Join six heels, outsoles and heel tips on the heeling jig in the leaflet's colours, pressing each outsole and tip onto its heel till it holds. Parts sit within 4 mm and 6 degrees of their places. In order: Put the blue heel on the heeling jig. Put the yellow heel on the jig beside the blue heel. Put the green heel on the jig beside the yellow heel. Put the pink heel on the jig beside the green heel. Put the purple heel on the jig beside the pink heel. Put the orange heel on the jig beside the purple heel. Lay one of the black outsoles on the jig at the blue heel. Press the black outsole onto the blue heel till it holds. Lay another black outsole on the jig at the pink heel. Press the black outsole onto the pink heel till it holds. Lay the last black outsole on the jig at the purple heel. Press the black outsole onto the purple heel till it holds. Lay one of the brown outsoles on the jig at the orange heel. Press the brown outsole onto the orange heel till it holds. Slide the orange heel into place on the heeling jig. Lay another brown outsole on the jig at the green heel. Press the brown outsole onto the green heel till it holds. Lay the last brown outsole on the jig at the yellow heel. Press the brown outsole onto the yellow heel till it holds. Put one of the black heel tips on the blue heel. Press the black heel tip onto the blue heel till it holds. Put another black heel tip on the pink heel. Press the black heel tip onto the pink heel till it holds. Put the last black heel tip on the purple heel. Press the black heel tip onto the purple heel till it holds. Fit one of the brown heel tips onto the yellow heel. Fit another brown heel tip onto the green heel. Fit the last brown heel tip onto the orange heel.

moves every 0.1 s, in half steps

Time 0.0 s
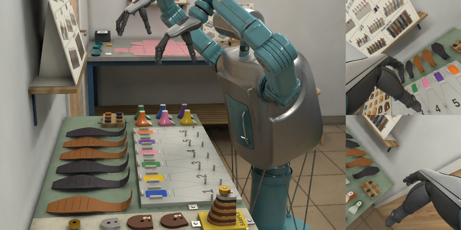C519 R465565694500600500405500467096t515488623i523605624m506606625e503557761 L506571595500600500595500533096t515512623i524395624m506394625e573558557

hold
hold
Li501500500
Li502500500m501500500
Lm502500500
Li502500500
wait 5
Ri501500500
Ri502500500m501500500
Rm502500500
Rm502500500
hold
Ri501500500
hold
hold
B502504494
B508512479
B516523461
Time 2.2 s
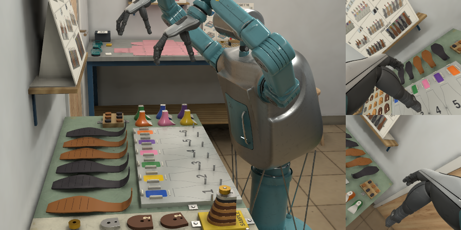C519 R465564696500600500405500470096t515488623i524605624m506606625e504557761 L503571596500600500595500530096t515512623i524395624m506394625e569558556

B521530449
B522532445
B520529451
B514521465
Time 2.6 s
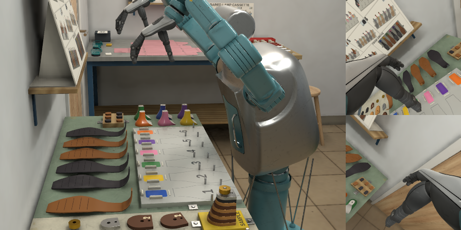C519 R463565703500600500401500485096t515488623i524605624m506606625e512557762 L485571598500600500599500515096t515512623i524395624m506394625e545558548

B506509484
hold
hold
hold
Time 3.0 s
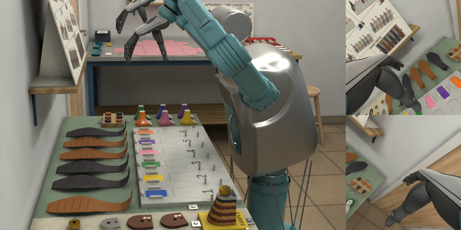C519 R463564704500600500401500488096t515488623i524605624m506606625e514557762 L482571599500600500599500512096t515512623i524395624m506394625e541558548

hold
hold
hold
R502494499e492504498 L502496499e491504501
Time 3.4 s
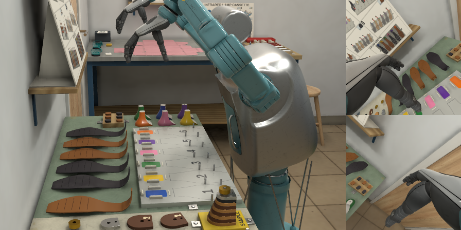C519 R463564704500600500401500488096t515488623i524605624m506606625e514557762 L482571599500600500599500512096t515512623i524395624m506394625e541558548

R504480500e478508490 L504480500e477508504
R505464501501500502500e469504483 L505462501499500503500e467504510
R504452502e472494475 L504450502e465494516
R503446501e476486470 L503448501500500500500e470488520
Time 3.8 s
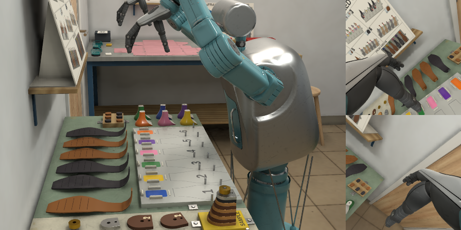C519 R464556704499600500401499488096t515488623i524605624m506606625e509557758 L484562599499600500599501512096t515512623i524395624m506394625e535559549

R499454498e480484470 L497454499e475486521
R495464499e489482477 L495464499e479488519
R493478500e497482490 L496478500499500498500e490488510
R495494499499500498500e502490499 L496494500e497492502
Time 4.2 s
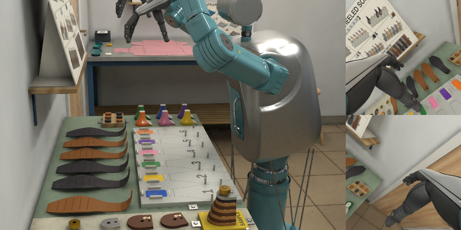C519 R463549704500600500401500488096t515488623i524605624m506606625e506553754 L483555599500600500599500512096t515512623i524395624m506394625e531556553

R497502499e500496500
hold
hold
hold
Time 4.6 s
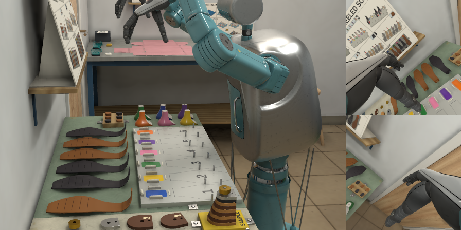C519 R463549704500600500401500488096t515488623i524605624m506606625e506553754 L482556599500600500599500512096t515512623i524395624m506394625e531556553

R505518516501500502500e513506527 L504516523t500497501i500507501m500504500e505494497
R502544536e529516557 L505538548500502500500t500491501i500512501m500509500e509484499
R504566558e544524579 L510554573500504500500t500489501i500514501m500512500e509478504
R506578566e549538585 L513564585502504499500t500488500i500512500m500512500e507472512
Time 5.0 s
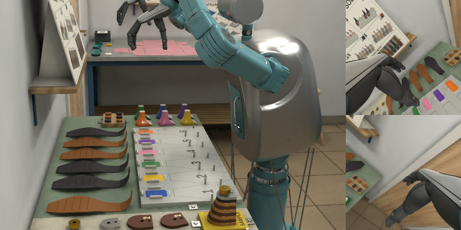C519 R464560713499600501401499488096t515488623i524605624m506606625e512556764 L484565610500600499599500510082t515502624i524408626m506404625e532553553

R508586569e549552580 L513572590502504499500t500489500i500511500m500512500e489482525
R506588570e549560573 L514574591502504499500t500488500i500511500m500512500e472496535
R506586570e554558566 L512574592502506499500t500486500i500511500m500512500
R507586572 L514572591t500488500i500512500m500512500
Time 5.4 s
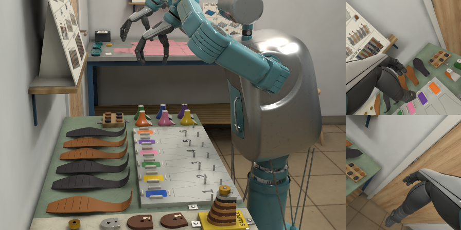C519 R465578728499600500401499488096t515488623i524605624m506606625e523568780 L486580630500600500600500507053t515488624i524422626m506418625e527551561

R507586572 L514572591500504500500t500489500i500505500m500512500
R506584570 L512572592501506502500t500492500i500505500m500505500
R506570559 L514572591t500498500m500505500
R505554544 L513572590502504499500t500497500
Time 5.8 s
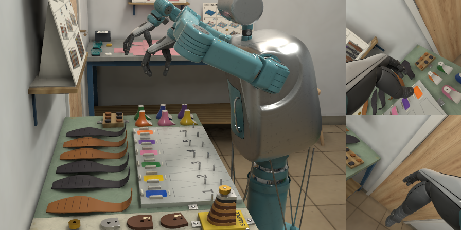C519 R466595741500600500401500488096t515488623i524605624m506606625e536578790 L489596649500600500600500504037t515480624i524428626m506427625e517554575

R502530524 L514572591502506499500i500503499e466516580
L512572592500506500500t501489498i499506499m500506499
L514572591500504500500t500498500i500501500m500501500
L513574590502504499500t500501500i500498500m500499500
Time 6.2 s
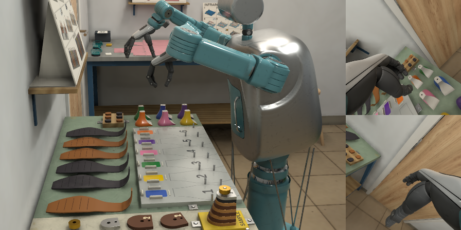C519 R467597743500600500401500488096t515488623i524605624m506606625e540579791 L492611669501600500600499501028t516474624i523431625m506431625e511559594

L512572584503504501500
L510570573501504502500
L508558549
L504544523
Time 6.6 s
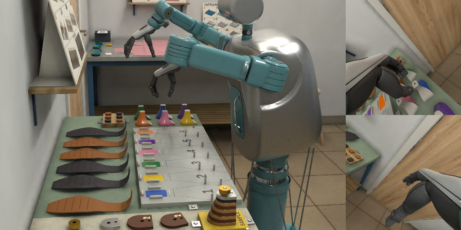C519 R467597743500600500401500488096t515488623i524605624m506606625e540579791 L494625682500600500600500499034t515477624i524428625m506429625e508567609

L502524508503502501500
hold
L499500498500500500500
hold
L500502500
L498510501e497518502
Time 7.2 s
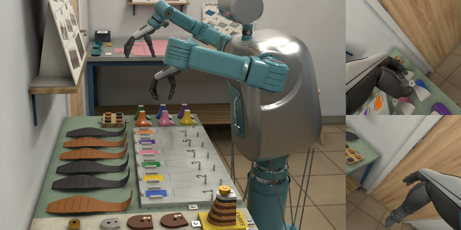C519 R467597743500600500401500488096t515488623i524605624m506606625e540579791 L494627683500600500600500498034t515478624i524428625m506429625e508569610

L498522501e494534501
L497532499e493544500
L499534498e495548503
L500530500e496544500
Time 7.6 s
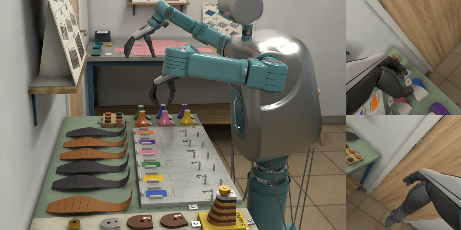C519 R467597743500600500401500488096t515488623i524605624m506606625e540579791 L493633683500600500600500498034t515478624i524428625m506429625e507577610

L500522500e498532501
L500512500e499518498
hold
hold
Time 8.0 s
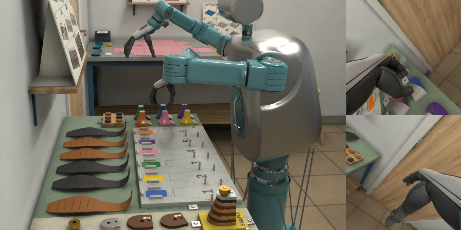C519 R467597743500600500401500488096t515488623i524605624m506606625e540579791 L494636683500600500600500498034t515478624i524428625m506429625e506582610

hold
Lt500495500i500504500m500505500
hold
Lm500505500
Lt500496500i500504500m500505500
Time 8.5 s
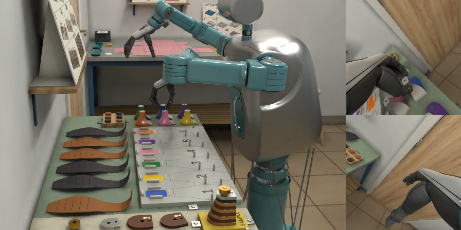C519 R467597743500600500401500488096t515488623i524605624m506606625e540579791 L494636683500600500600500498025t516473624i524432625m506434625e506582610

Lt500497500m500505500
Lt500496500i500504500m500505500
Lt500496500i500504500m500505500
Li500504500m501505500
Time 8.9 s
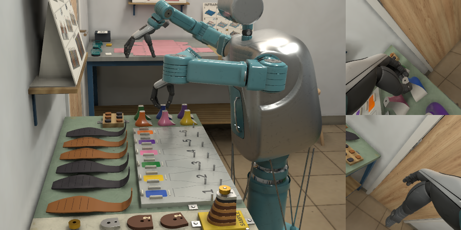C519 R467597743500600500401500488096t515488623i524605624m506606625e540579791 L494636683500600500600500498017t516470624i524437625m506439626e506582610

Lt499501500i500504500m501500500
Li500504500m500499499
Li500504500
Lt500495499i500499500m500504499
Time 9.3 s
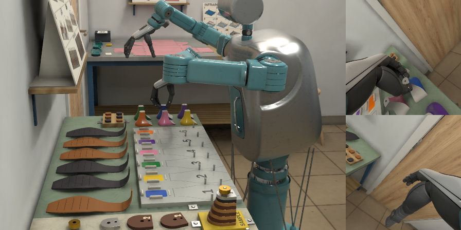C519 R467597743500600500401500488096t515488623i524605624m506606625e540579791 L493636683500600500600500498017t515472625i524440625m506438625e506582610

Lt501491498i499500499m500506499
Lm500505499
L500490500i499502499
L500470500t500492498i500503499
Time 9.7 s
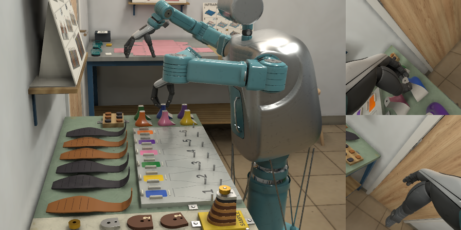C519 R467597743500600500401500488096t515488623i524605624m506606625e540579791 L494634683500600500600500498015t516469624i523439625m507440626e506581610

L500448500
L500432500m500505498e505444497
L499430482499498498500e508428482
L499438450e511424452
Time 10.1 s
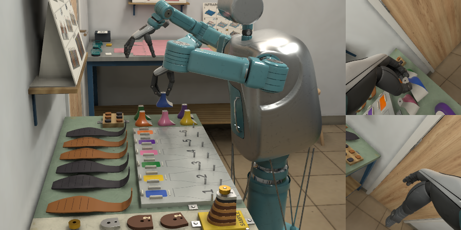C519 R467597743500600500401500488096t515488623i524605624m506606625e540579791 L493621680501600500600499499014t516469624i524439625m507440626e507571608

L499458415500498500500m499505498e510448418
L498480390500498500500t500491498e511474392
L499496378500496500500m499506498
L498500374t500490497i499504499m500506497
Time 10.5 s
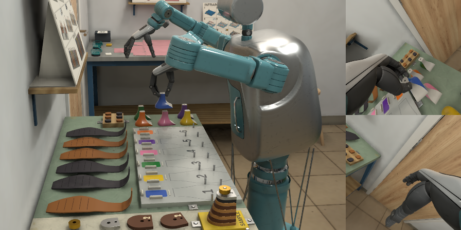C519 R467597743500600500401500488096t515488623i524605624m506606625e540579791 L493617657500600501600500501014t516469624i524439625m506440626e510564587

L498500374499496498500m500507497
L498502374e551510378
L498502374497496499500e564512379
L498500374e576522384
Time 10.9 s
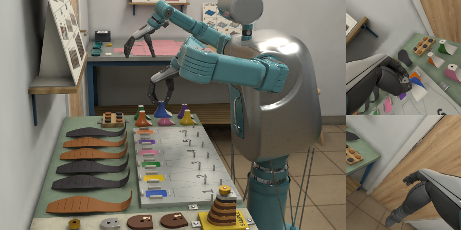C519 R467597743500600500401500488096t515488623i524605624m506606625e540579791 L493617630500600500600500503014t516469624i524440625m506440625e521567560

R500500500 L499500375e588532389
L497500375499496498500
L497500375
L499500375500496500500
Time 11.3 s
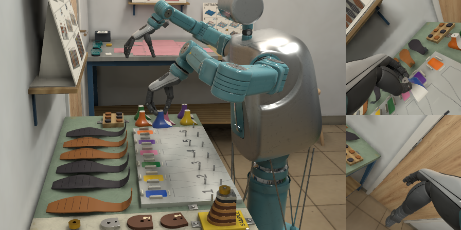C519 R467597743500600500401500488096t515488623i524605624m506606625e540579791 L493617603501600500600499505013t516469624i523440625m506440625e542574538

L499500375
L498500374498496501500
L498500374
L498500374497496499500
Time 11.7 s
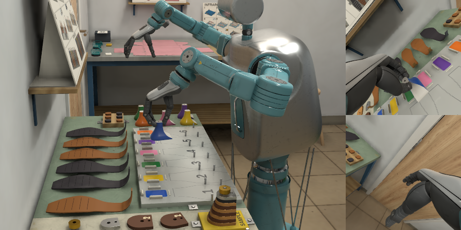C519 R467597743500600500401500488096t515488623i524605624m506606625e540579791 L492617576500600500600500507013t516469624i523440625m506440625e566580527

L498500374500496500500
L498500376500496500500
L498500376
L498500374498496501500
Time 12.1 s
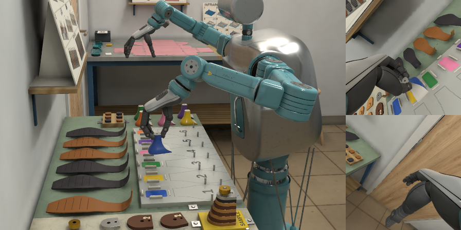C519 R467597743500600500401500488096t515488623i524605624m506606625e540579791 L492617550500600500600500510013t516469624i523440625m506440625e582582526

L498500374
L499500375498496501500
L498510385
L497526400
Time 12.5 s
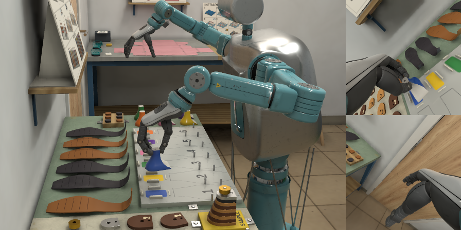C519 R467597743500600500401500488096t515488623i524605624m506606625e540579791 L492618524500600500599500512013t516469624i523440625m506440625e587583526

L498540429499498498500
L500544465
L501536490t499491498i500502500m500507497
L502518499498500501500
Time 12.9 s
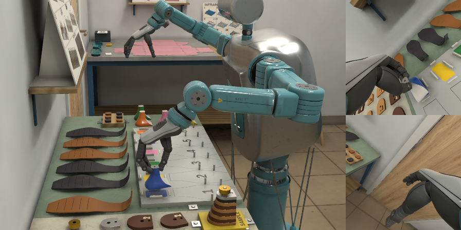C519 R467597743500600500401500488096t515488623i524605624m506606625e540579791 L492627517501600500599499513014t516469624i524440625m507440625e587584526

hold
hold
hold
L496508500502510503500
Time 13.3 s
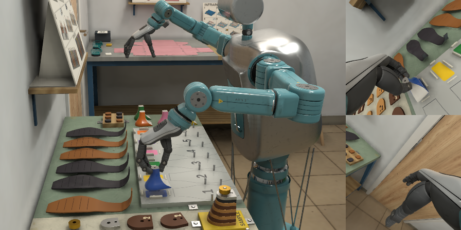C519 R467597743500600500401500488096t515488623i524605624m506606625e540579791 L492627517500600500599500512014t516469624i524440625m507440625e587584526

L495516499503520505500
L496522498502520503500
L497522499501512502500
L498518501
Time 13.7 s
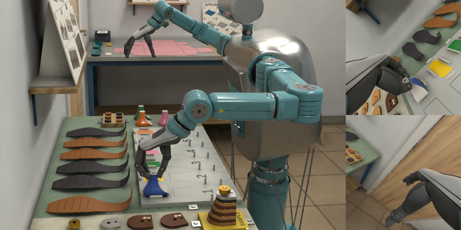C519 R467597743500600500401500488096t515488623i524605624m506606625e540579791 L491631517498600501600502500014t516469624i524440625m507440625e587584526

L500514500
L500508500
hold
hold
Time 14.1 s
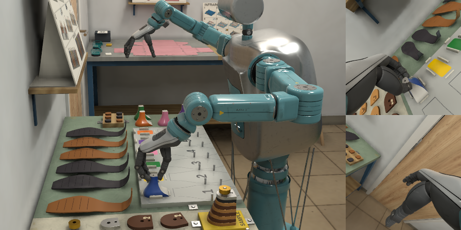C519 R467597743500600500401500488096t515488623i524605624m506606625e540579791 L491632517498600501600502500014t516469624i524441625m507440625e587584526

hold
Lt499495499i500501500m500504499
Lt500499500i500499500m500500501
Lt500501500m500499500
Lt500501500i500498500m500498500
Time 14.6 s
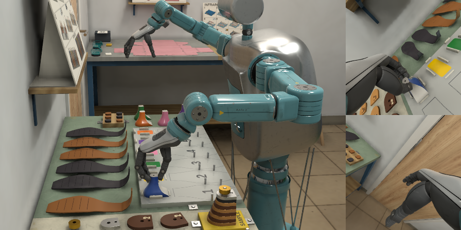C519 R467597743500600500401500488096t515488623i524605624m506606625e540579791 L491632517498600501600502500016t516471625i524440625m507440626e587584526

Lt500502499i500497500m500497499
Lt500502500i500497500m500497500
Lt500508500i500491500m500491500
Li500491500m500491500
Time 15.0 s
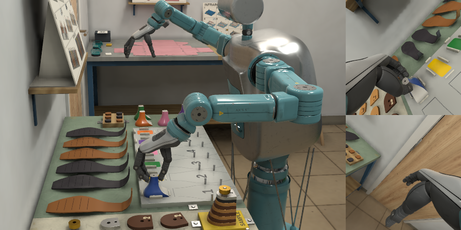C519 R467597743500600500401500488096t515488623i524605624m506606625e540579791 L491633517498600501600502500023t516474625i524436625m507435626e587584526

Lt499505500i500493500
Lt499501500
hold
hold
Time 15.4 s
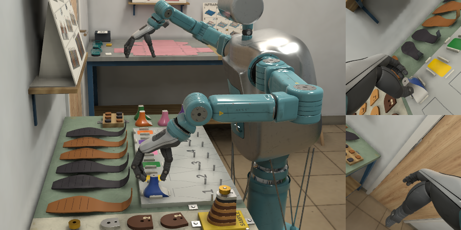C519 R467597743500600500401500488096t515488623i524605624m506606625e540579791 L491633517498600501600502500035t515478625i524429625m507428625e587584526

L500490500
L501470502502502499500
L503456521500506500500
L509454555500514500500
